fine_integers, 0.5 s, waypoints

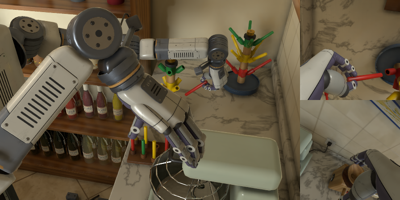R 618 -86 555, 0 0 -100, 100 0 0, 96, tips 15 -12 123, 21 106 124, 4 106 125, -13 107 122, -28 104 102. L 560 607 191, -56 49 -68, -71 14 69, 6, tips 15 -33 124, 24 -53 125, 7 -55 125, -10 -43 56, -22 -42 51. Base. Camera 740 -461 969, -28 72 -63, 93 36 -1
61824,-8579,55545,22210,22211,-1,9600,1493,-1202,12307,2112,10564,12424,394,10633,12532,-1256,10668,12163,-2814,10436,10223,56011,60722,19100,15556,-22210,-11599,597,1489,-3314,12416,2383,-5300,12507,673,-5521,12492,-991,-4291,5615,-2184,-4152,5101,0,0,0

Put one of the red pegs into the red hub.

61883,-8654,55507,22217,22214,-2,9600,1492,-1200,12307,2112,10562,12425,393,10631,12533,-1256,10666,12164,-2814,10435,10224,55264,60257,17863,15482,-21924,-11284,0,1423,-4037,12212,2340,-5066,12434,633,-5009,12225,-1013,-4239,5592,-2147,-4153,5093,1,-8,-3
